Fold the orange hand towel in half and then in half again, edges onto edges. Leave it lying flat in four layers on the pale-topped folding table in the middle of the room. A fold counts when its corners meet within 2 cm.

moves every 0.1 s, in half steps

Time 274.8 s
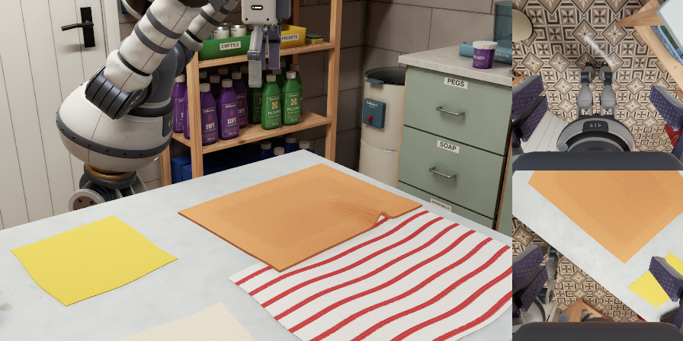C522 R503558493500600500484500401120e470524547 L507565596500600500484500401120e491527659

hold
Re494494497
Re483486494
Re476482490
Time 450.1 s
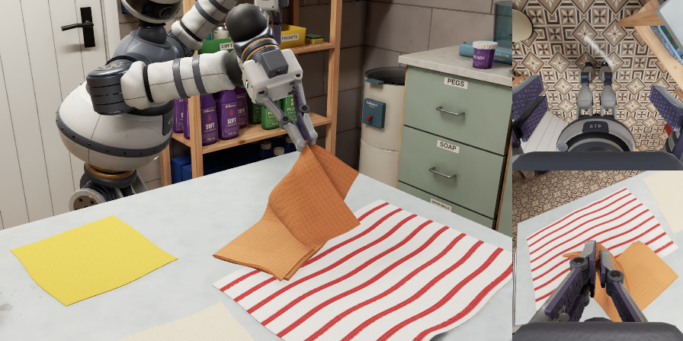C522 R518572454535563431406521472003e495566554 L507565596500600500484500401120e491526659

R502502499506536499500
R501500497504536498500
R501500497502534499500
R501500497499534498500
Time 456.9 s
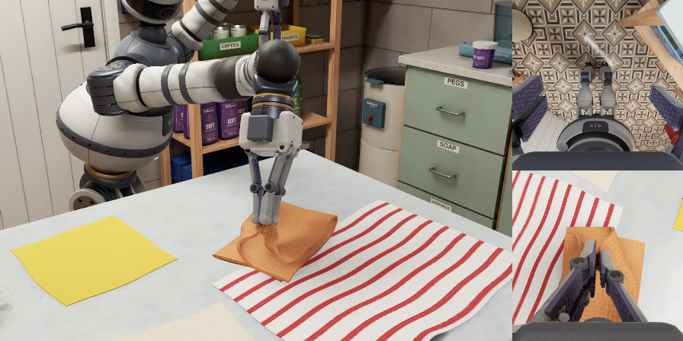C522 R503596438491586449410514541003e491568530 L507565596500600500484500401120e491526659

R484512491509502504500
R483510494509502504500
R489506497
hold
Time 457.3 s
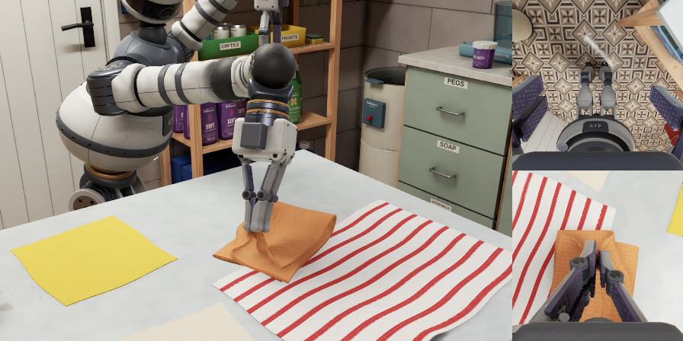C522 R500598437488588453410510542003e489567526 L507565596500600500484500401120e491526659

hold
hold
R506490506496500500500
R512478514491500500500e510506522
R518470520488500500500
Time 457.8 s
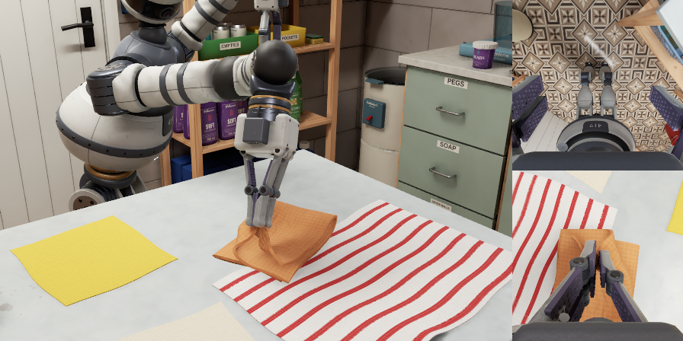C522 R502596439488586450410512542003e490567529 L507565596500600500484500401120e491526659

R518472520488500500500
R515474519488500500500
R515474519487500501500
R514472522486500503500
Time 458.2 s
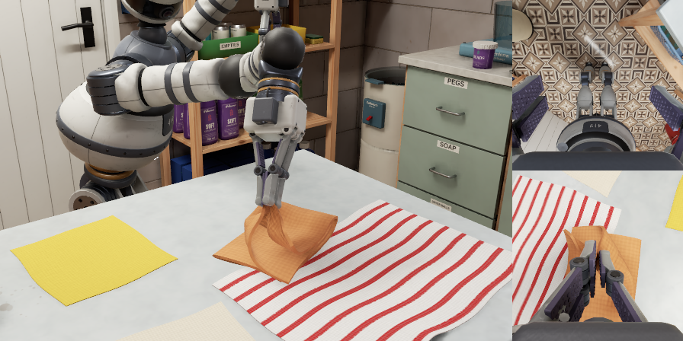C522 R505590442489582444410516540003e493568536 L507565596500600500484500401120e491526659

R512474525486500503500
R512474525486500503500
R512476525486502503500
R509476525489502504500e506516527
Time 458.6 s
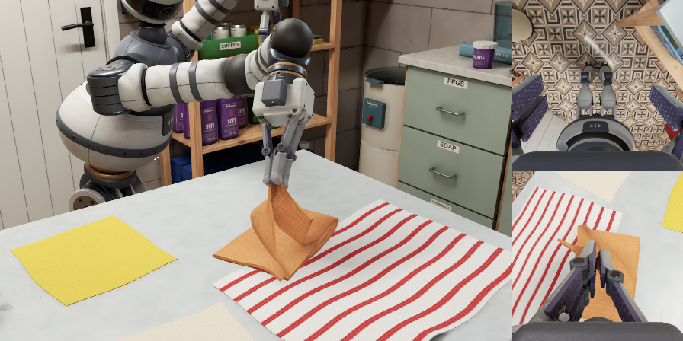C522 R508584448487574434409518539003e495569544 L507565596500600500484500401120e491526659

R507478521489500504500
R505486513
hold
hold
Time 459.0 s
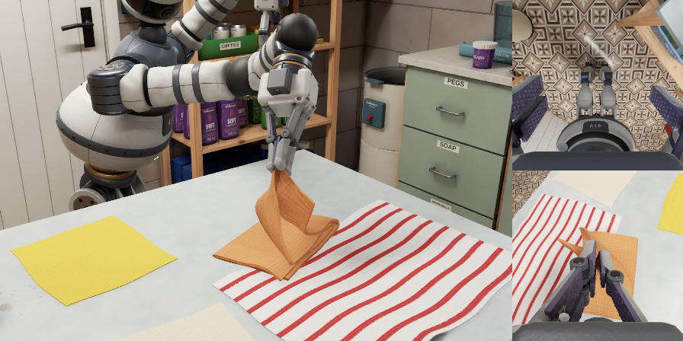C522 R509581451485570430409518538003e496571547 L507565596500600500484500401120e491526659

hold
hold
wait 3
R500510491503500496500
R498518483504500495500
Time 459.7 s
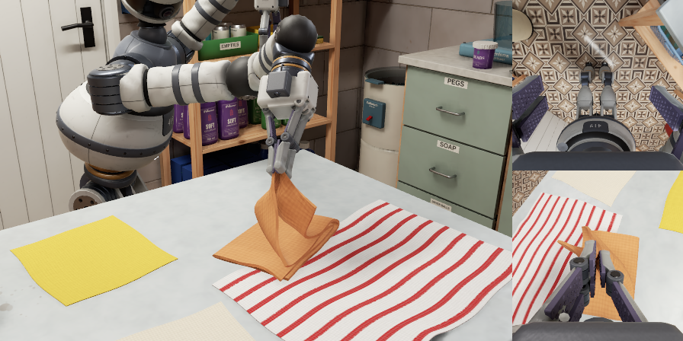C522 R509582450486572432409519538003e495571546 L507565596500600500484500401120e491526659

R495520478507498496500
R494520481509498495500
R494520481509498495500
R494520481509498495500
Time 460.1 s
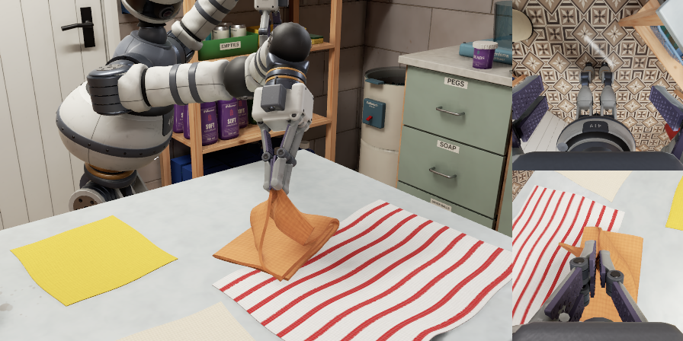C522 R508587446489576436410519538003e495570542 L507565596500600500484500401120e491526659

R495522482509500495500
R495522482509500495500
R494522485509498495500
R492524486509498495500
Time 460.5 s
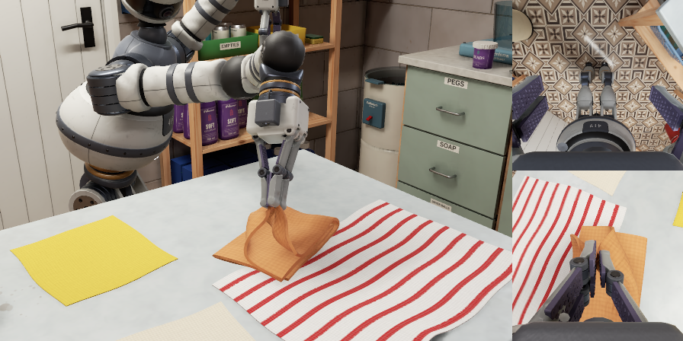C522 R506591443492580441410519539003e493569537 L507565596500600500484500401120e491526659

R490524485510500497500
R490522485510500497500
R489522488511500499500e493504474
R488520491509500500500
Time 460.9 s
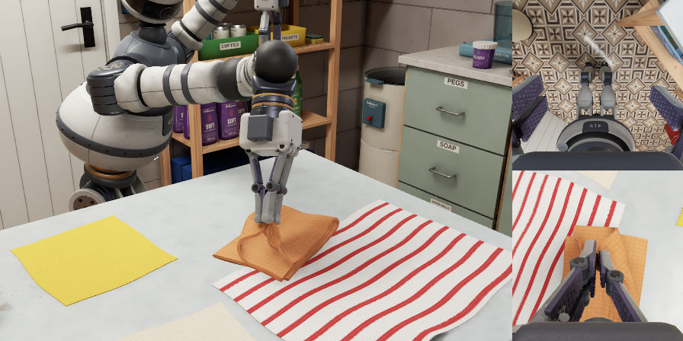C522 R504597439493585448410517540003e492569532 L507565596500600500484500401120e491526659

R492512493
R496504497502500499500
hold
R500500500
hold
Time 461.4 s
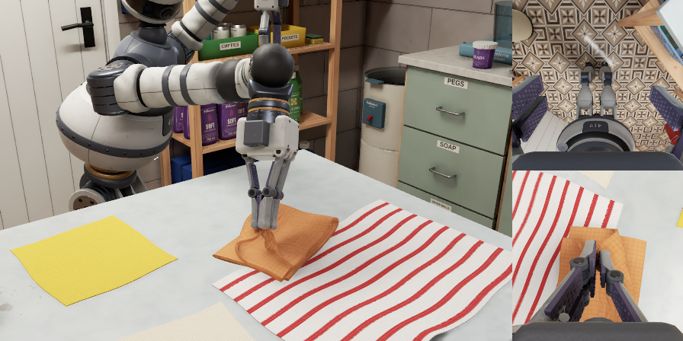C522 R503598439493586449410517541003e491569531 L507565596500600500484500401120e491526659

R497502495503500501500
R493506492505502504500
R492508490505502504500
R493506492504500503500
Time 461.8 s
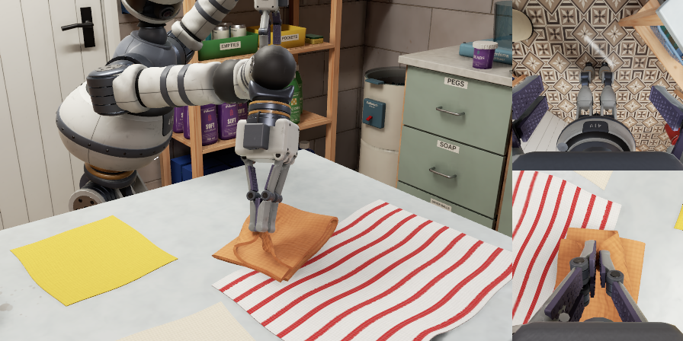C522 R502599438491587451410514542003e490569528 L507565596500600500484500401120e491526659

R494504494
hold
R500500500
hold
hold
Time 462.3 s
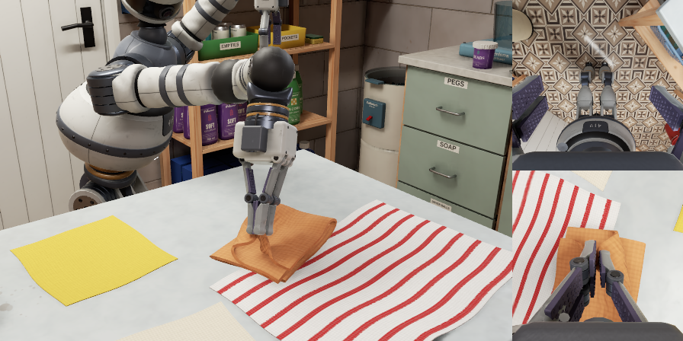C522 R501599437491587452410514542003e490568527 L507565596500600500484500401120e491526659

hold
R501492502499500503500
R501484506497500504500
R502482508496502502500
R500484509
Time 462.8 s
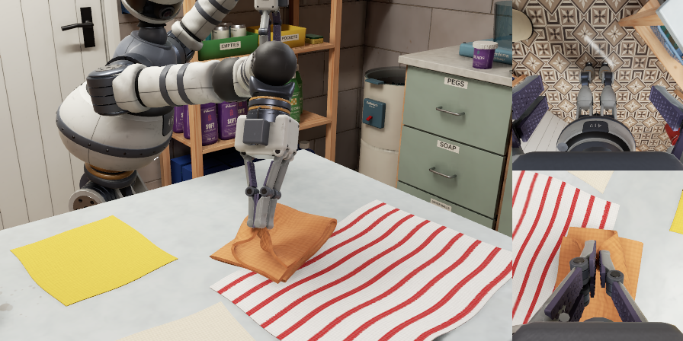C522 R502596438490586451410513542003e490568528 L507565596500600500484500401120e491526659

R495486507
R491490505
R491500500
R494510497
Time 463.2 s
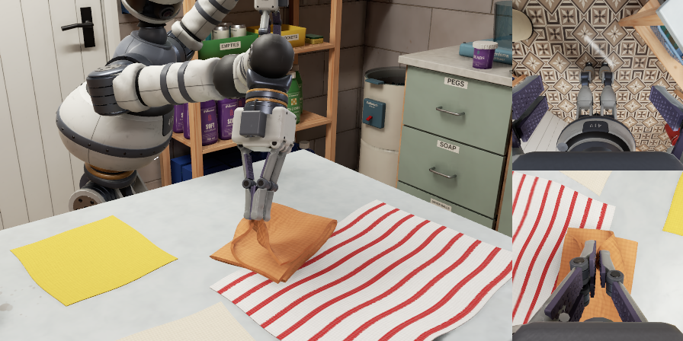C522 R500594439490586451410513542003e490566529 L507565596500600500484500401120e491526659

R499514494502500499500
R502514492504500498500
R503508494
hold
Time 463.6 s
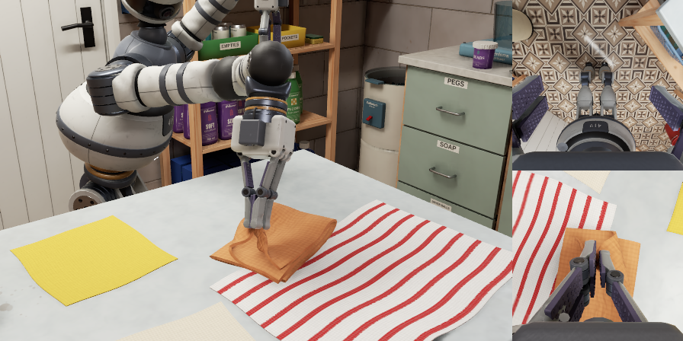C522 R500597438490587452410513542003e490567528 L507565596500600500484500401120e491526659

R500500500
hold
R500502500
R500504500
R500508500502498499519
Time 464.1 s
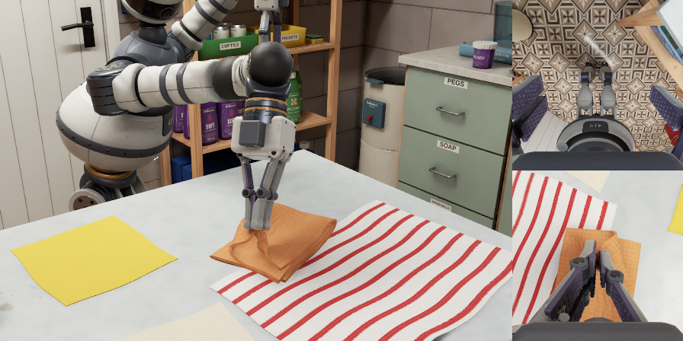C522 R501597438490587452410513542003e490567528 L507565596500600500484500401120e491526659

hold
R497504499500500500540
R495502503
R489498506
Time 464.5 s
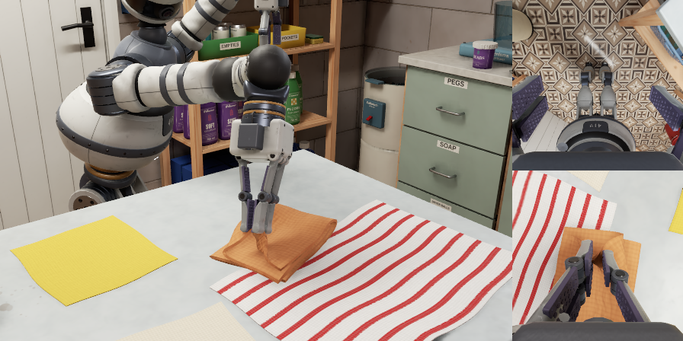C522 R500598438491587452410513541021e490567528 L507565596500600500484500401120e491526659

R484496509e505506509
R482492512
R484486513
R488476511
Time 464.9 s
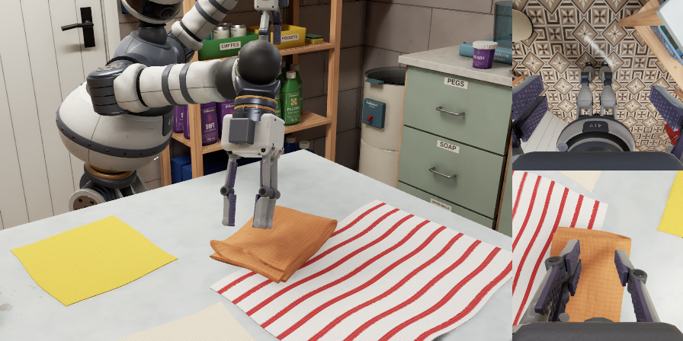C522 R497597440491587452410513541043e491568531 L507565596500600500484500401120e491526659

R497466511498500501500
R504458511496500502500
R508458514
R509464513496502502500
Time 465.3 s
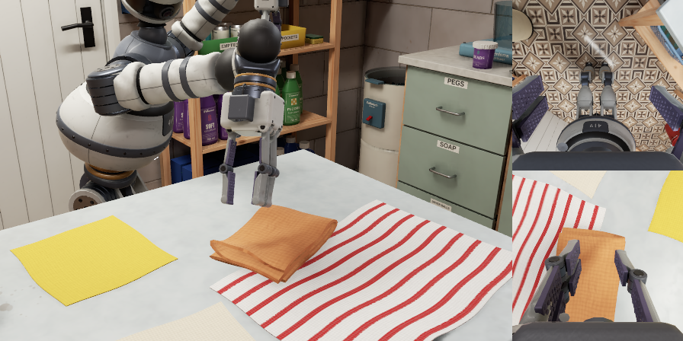C522 R497588443491586451410514541043e491563533 L507565596500600500484500401120e491526659

R507480508
hold
hold
hold
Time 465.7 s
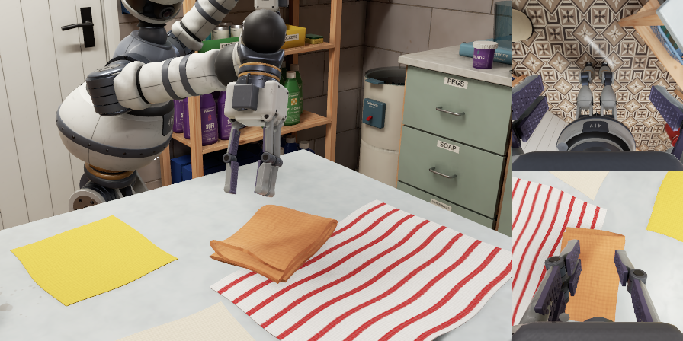C522 R498586444489586450410513542043e491562534 L507565596500600500484500401120e491526659

R501512493506498499519
R502526483512498498500e488502466
R502538474518500495500e480502447
R502546471521500493500e473500439
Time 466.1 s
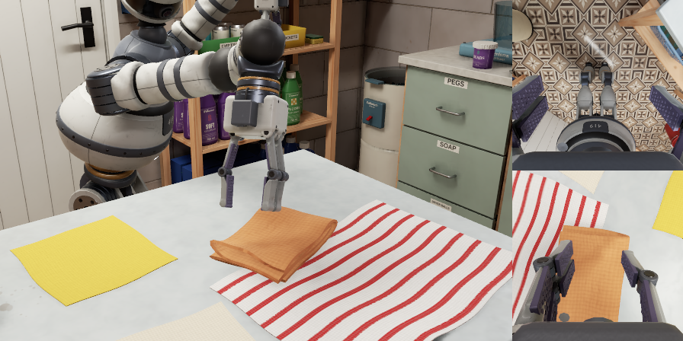C522 R498592440492591459410511543062e488562527 L507565596500600500484500401120e491526659

R501546472521498493500
R501544477518498492500
R500536484511500494500
R501528493505500497500
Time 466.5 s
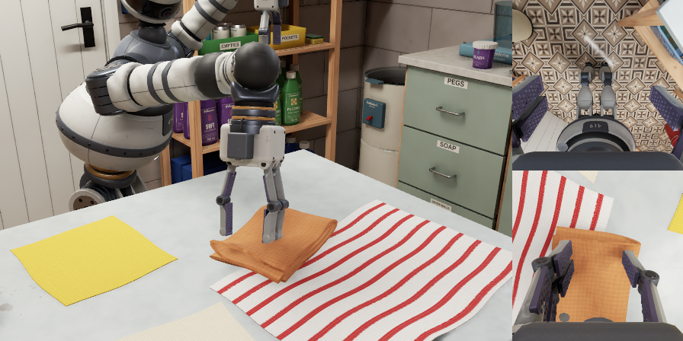C522 R498601436495595469410510543062e483563517 L507565596500600500484500401120e491526659

R502516499
hold
hold
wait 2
R500502500
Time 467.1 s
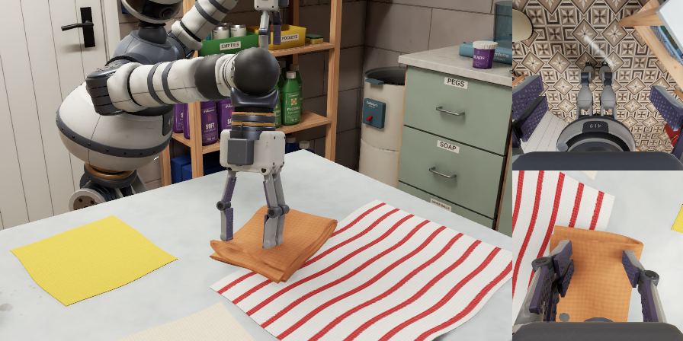C522 R498602436496595469410510543062e483564516 L507565596500600500484500401120e491526659

R500508500
R501514502
R501514502499500498500
R500512500
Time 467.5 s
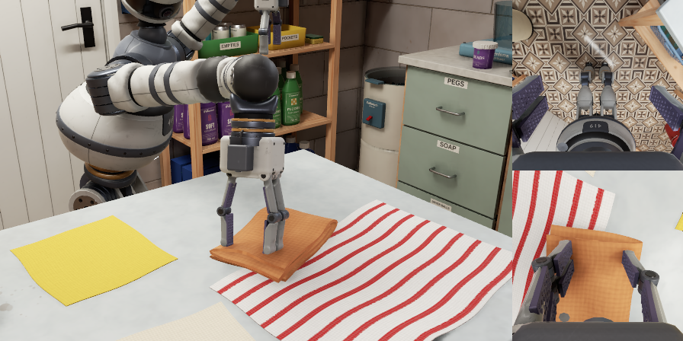C522 R498604436497595469410511543062e484565517 L507565596500600500484500401120e491526659

R500510500
hold
R500502500
R500502500
R500504500
hold
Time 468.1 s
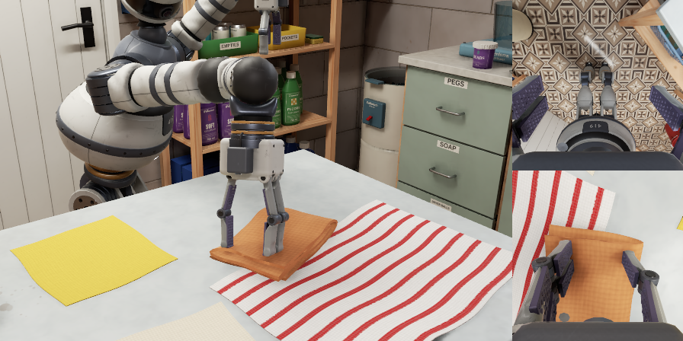C522 R498605436497595469410511543062e484565518 L507565596500600500484500401120e491526659

hold
R500486500
R503470501501500502500
R507456505
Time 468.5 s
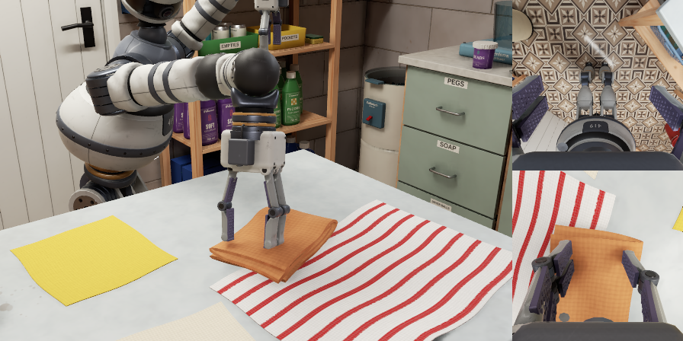C522 R499602436496595469410510543062e483563517 L507565596500600500484500401120e491526659

R515448510500502500460
R536454524500500496460
R559468536500498491460
R576484547499498487500
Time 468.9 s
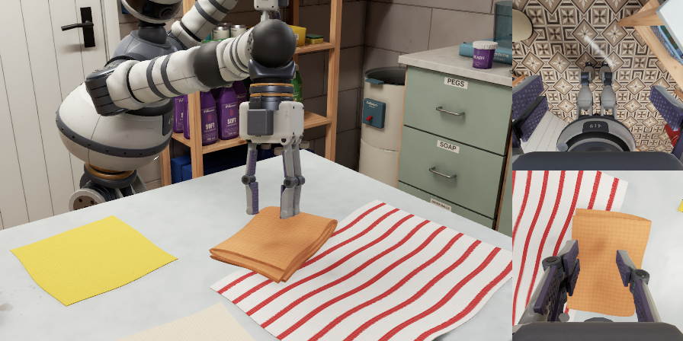C522 R508592442500595469411514543035e482558518 L507565596500600500484500401120e491526659

R583496552500498484473e521502534
R583502552500498484500e521508534
R583502552500496484500
R583502552500496484500
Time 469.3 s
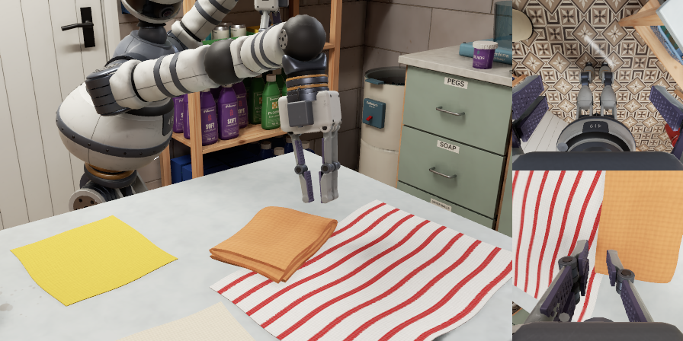C522 R524592452510594469412523542022e487558526 L507565596500600500484500401120e491526659

R583502552500498484500
R583504552500498484500
R583508550500496484500
R576520547499496485500
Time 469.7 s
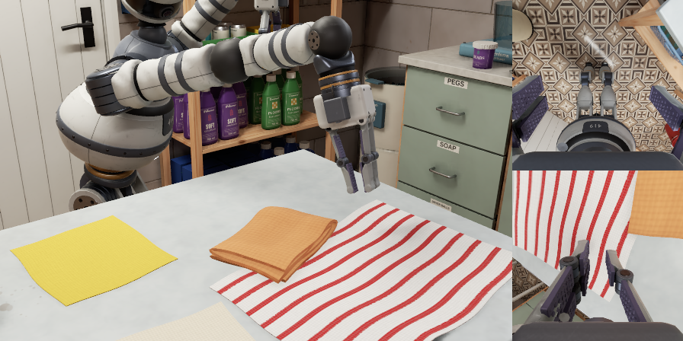C522 R542593463521593469415533540020e489559531 L507565596500600500484500401120e491526659

R565534544499498487500
R551536534501498490500e512528521
R536530524501498493500
R520518512
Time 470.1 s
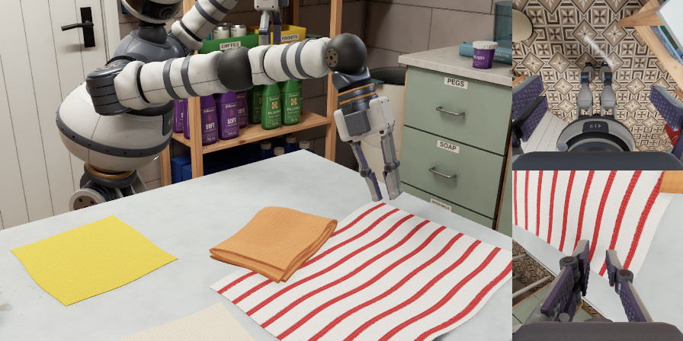C522 R554601470529591469417540539020e492564535 L507565596500600500484500401120e491526659

hold
hold
hold
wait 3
R499498498
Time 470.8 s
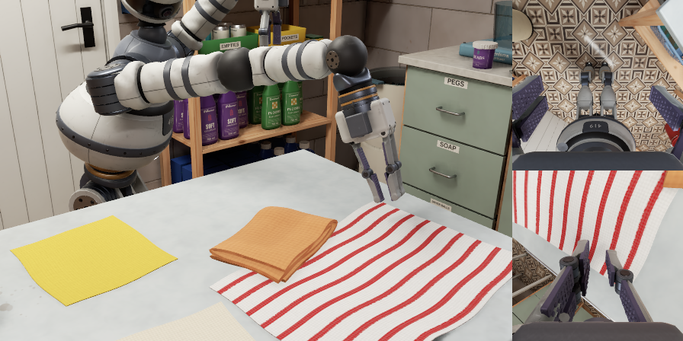C522 R555601471529590469417540539020e492564536 L507565596500600500484500401120e491526659

hold
hold
hold
R500510500
R500522500501500502500
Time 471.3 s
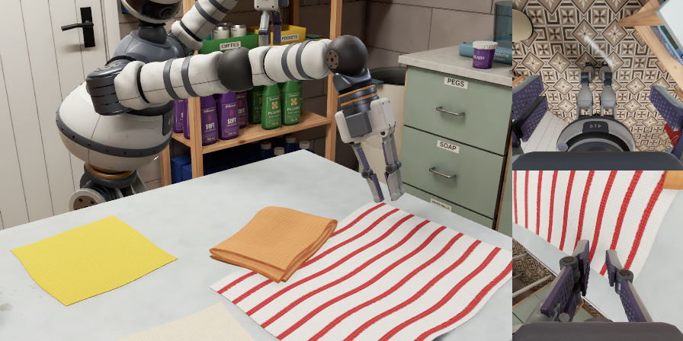C522 R555601470529590469417540539020e492564536 L507565596500600500484500401120e491526659

R501526502
R501522502
R501512502
hold
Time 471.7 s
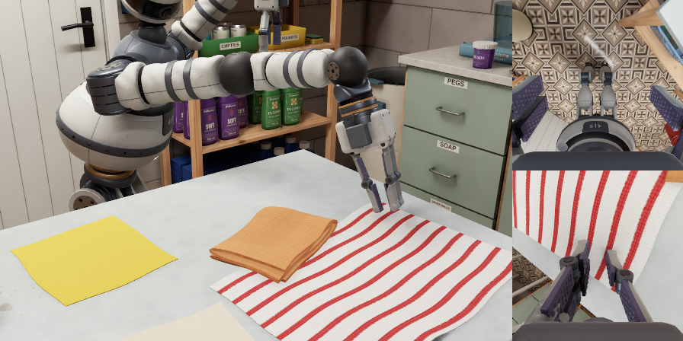C522 R555606471528591469417539539020e493567536 L507565596500600500484500401120e491526659

hold
hold
R499504498501502502500
R499510498
R499514498503500501500
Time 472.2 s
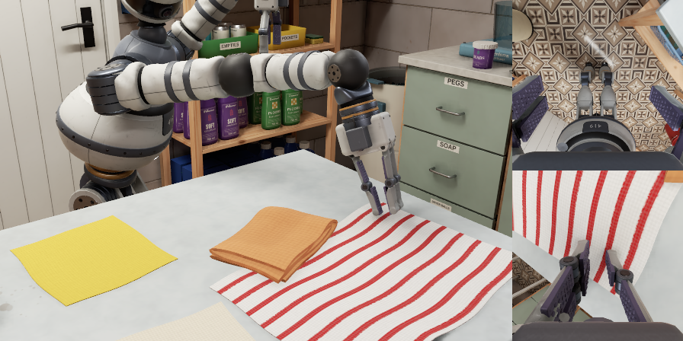C522 R555607470527591469417538540020e492567535 L507565596500600500484500401120e491526659

R502512499
R502508499
R500508500
hold
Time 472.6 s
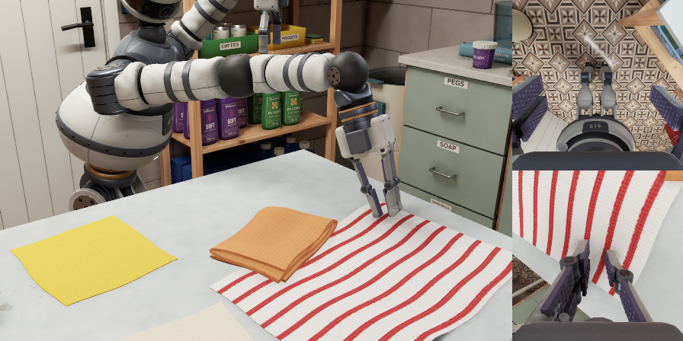C522 R554608470528591470417538540020e492567535 L507565596500600500484500401120e491526659

R503506501
R508504498499500498500
R514504497498500496500
R517504498497500495500
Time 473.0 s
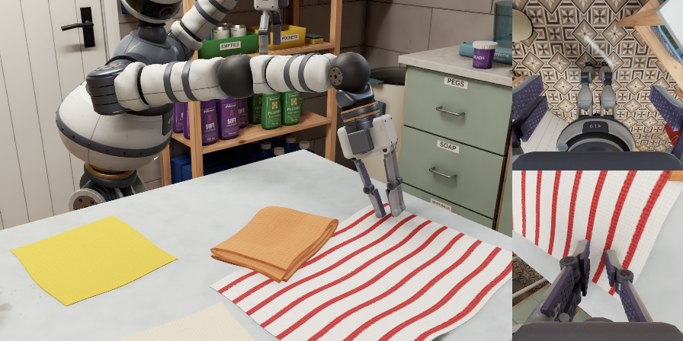C522 R556608470528591469417539540020e492567534 L507565596500600500484500401120e491526659

R515506499496498493500
R515506499496498493500
R515506499497500495500
R512506498498500496500
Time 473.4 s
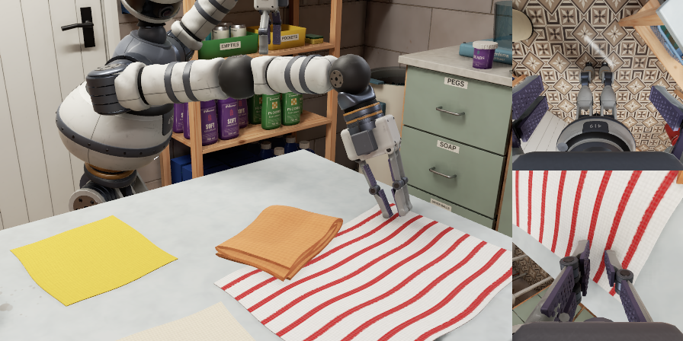C522 R559608470532589467418544538020e493568535 L507565596500600500484500401120e491526659

hold
hold
hold
R502500499
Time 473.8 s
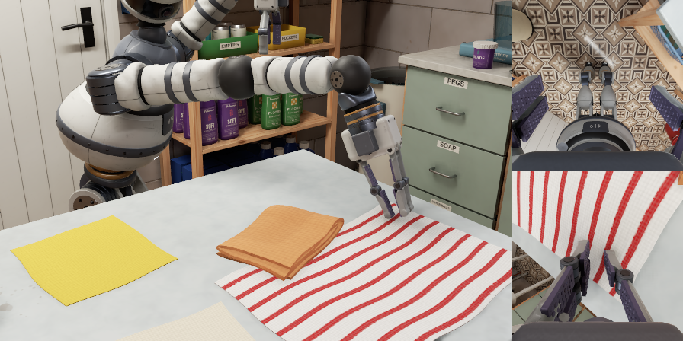C522 R559608470533589467419544538020e493568535 L507565596500600500484500401120e491526659

Re496482502
R500502500e495466503
R500502500e491466500
Re491472496
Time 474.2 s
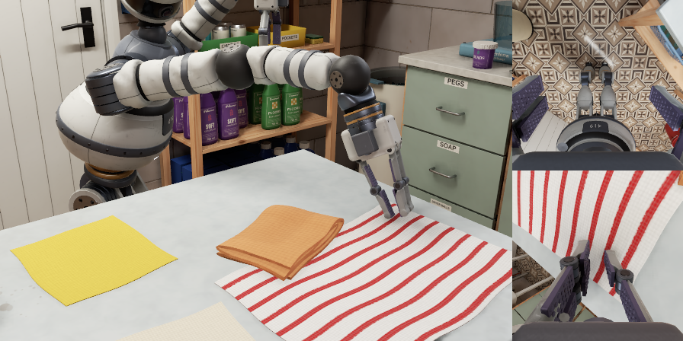C522 R559608470533588467419544538020e492563535 L507565596500600500484500401120e491526659

Re491474491
Re488474491
Re486474487
R500502500e487476484
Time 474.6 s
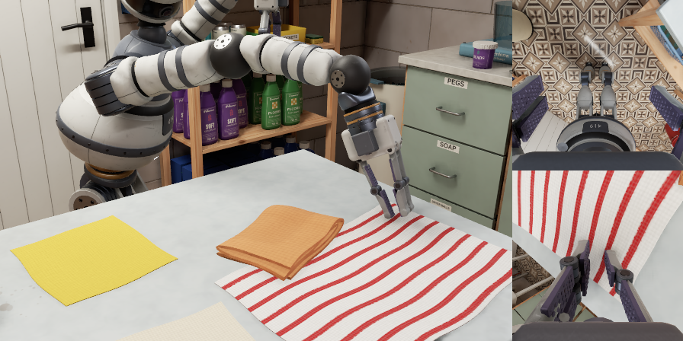C522 R559608470533588467419544538020e489557533 L507565596500600500484500401120e491526659

Re488480482
Re487482480
Re487484480
Re486486478
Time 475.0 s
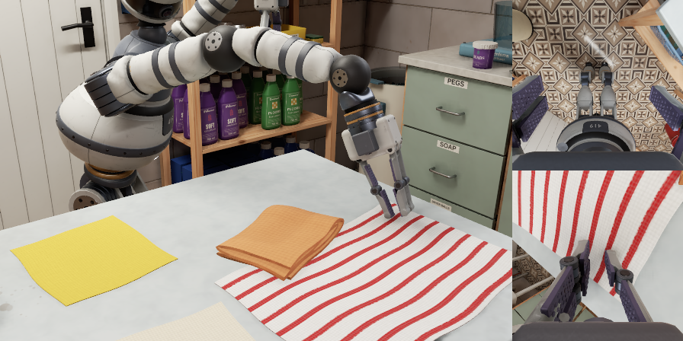C522 R559608470533588467419544538020e486553529 L507565596500600500484500401120e491526659

Re487490477
Re487492475
Re484494475 Le500500500
Re485498472
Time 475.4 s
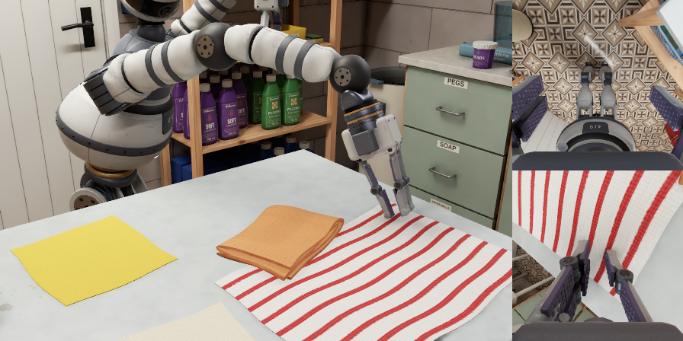C522 R559608470533588467419544538020e483551524 L507565596500600500484500401120e491526659

Re483500473
R498498501500500500540
R496478505498496501540e482480492
R485458518497488504540e476458497
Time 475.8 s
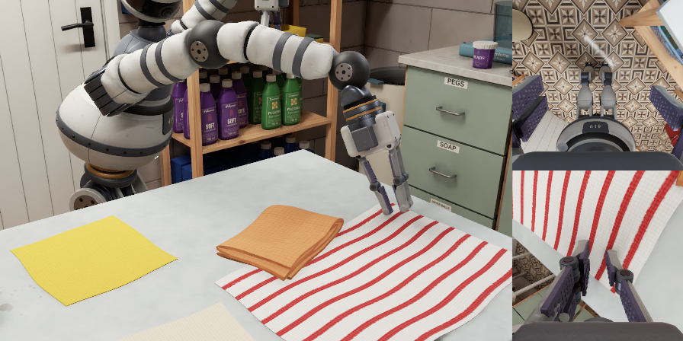C522 R558604471534588467418545535020e480549520 L507565596500600500484500401120e491526659

R462448539497474511540
R440460561496462523540
R429456571498454529532
R425466575499450532500
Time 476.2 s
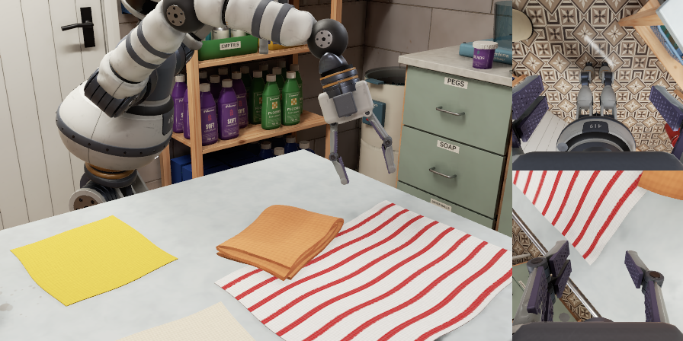C522 R548596482529591472407534513069e469533523 L507565596500600500484500401120e491526659

R426470577501448531500
R426478577503450530500e442468482
R437482564505458525500e441508430
R452482545505466518500e454536411
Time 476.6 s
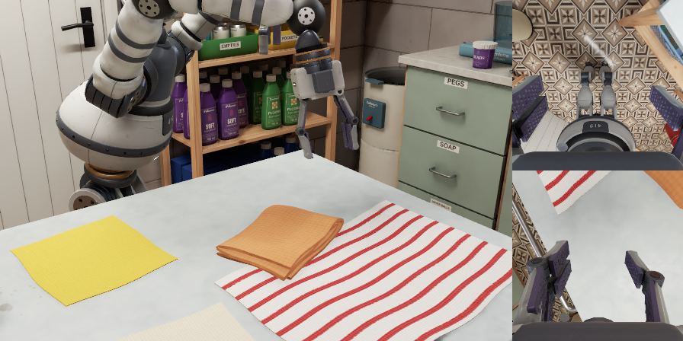C522 R532590499519597483404514475070e456526518 L507565596500600500484500401120e491526659

R460480536504472516500e470536432
R454480546505468518500e478530453
R439476563509456520500e477528458
R428474572510448522500e478526464
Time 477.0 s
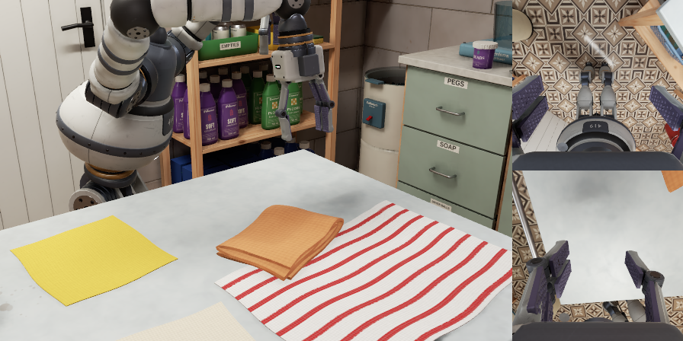C522 R523586508512599489412506454070e449533506 L507565596500600500484500401120e491526659

R426472573510446522500e481518474
R432474567511450519500e489514483
R446482555511460517500e494510489
R465490535509474513500e499506494
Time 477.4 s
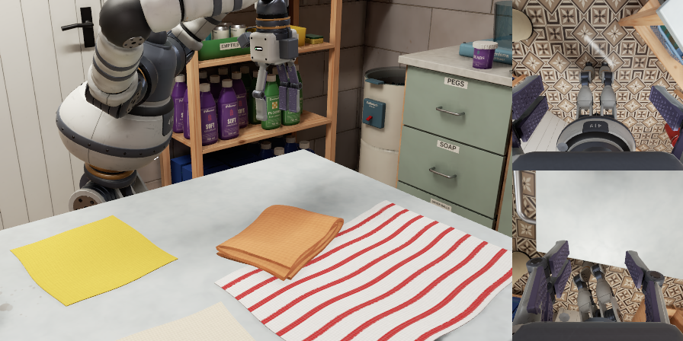C522 R509580523503600499435501424070e446536502 L507565596500600500484500401120e491526659

R482494517
hold
hold
hold
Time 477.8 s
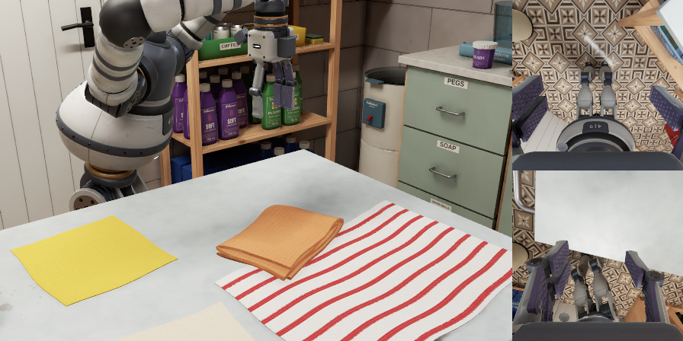C522 R508579525500600500437500423070e446536501 L507565596500600500484500401120e491526659

hold
hold
R501502502
hold
hold
